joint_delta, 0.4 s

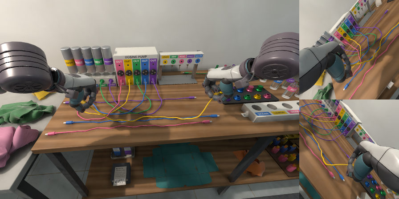R joints 139 75 -100 128 64 -60 38, 676 -297 914, 11 -10 -99, 93 36 7, 0, tips 24 48 134, 27 68 136, 9 54 87. L joints 140 63 -102 131 57 -65 54, 675 194 909, 12 11 -99, -93 35 -8, 0, tips 24 -48 134, 28 -67 136, 8 -54 88. Torso joints 287. Base. Head -5 38. Camera 262 -7 1249, 78 -6 -62, -8 -100 0

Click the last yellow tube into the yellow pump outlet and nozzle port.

R473537480572407392680500t502510495i501490495m500500500 L483515475569448368674500t501495497i501504498m500500500 T499 B500500500 E500500
